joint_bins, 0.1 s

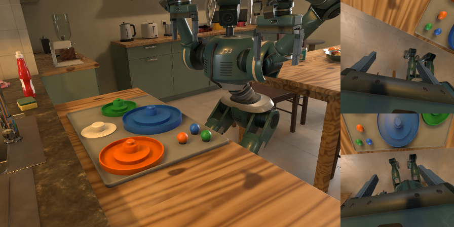R joints 153 1 -113 69 -26 100 -120, 351 33 334, 0 0 -100, 0 -100 0, 110. L joints 1 136 10 86 136 -101 4, 357 434 290, 0 0 -100, 0 -100 0, 110. Torso joints 245. Base. Camera 1079 848 454, -57 -73 -38, -77 63 -7

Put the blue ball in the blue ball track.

128 128 128 128 128 128 128 255 128 128 128 128 128 128 128 255 128 131 130 129
